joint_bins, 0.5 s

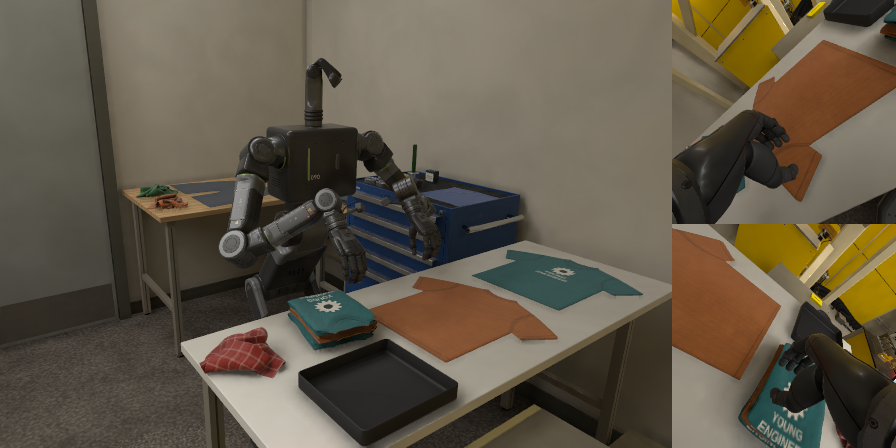R joints 30 28 -39 124 17 -99 47, 425 -135 928, 0 0 -100, 100 0 0, 36, tips 15 22 124, 21 72 125, 4 73 125, -12 73 122, -28 75 109. L joints 20 38 -35 135 18 -97 49, 375 176 917, 0 1 -100, -100 0 0, 36, tips 15 -21 125, 21 -72 125, 4 -72 125, -12 -73 122, -28 -75 109. Torso joints 341. Base. Camera 1491 -933 1482, -79 54 -29, 56 82 2

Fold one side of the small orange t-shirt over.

128 128 128 128 128 128 128 96 128 128 128 128 128 128 128 128 128 128 128 128 128 128 128 128 128 128 128 128 128 128 96 128 128 128 128 128 128 128 128 128 128 128 128 128 128 128 128 129 147 130
